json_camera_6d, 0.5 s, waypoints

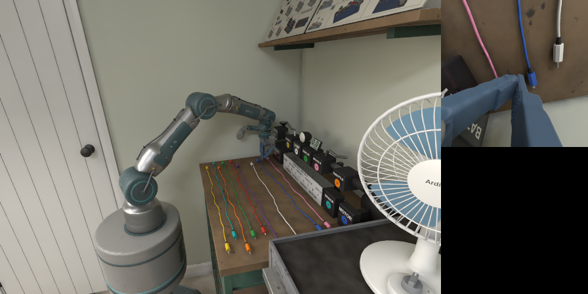R 243 56 1335, 6 85 52, -93 -14 33, 0. Base. Camera 568, -7 -93 -35
{"arm": {"position": [0.243, 0.056, 1.335], "rotation": [-0.358, 0.502, -0.787, -0.932, -0.141, 0.334], "gripper": 0.000}, "base": [0.000, 0.000, 0.000]}

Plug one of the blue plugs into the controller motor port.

{"arm": {"position": [0.224, 0.068, 1.333], "rotation": [-0.350, 0.507, -0.787, -0.935, -0.143, 0.324], "gripper": 0.000}, "base": [0.000, 0.000, 0.000]}
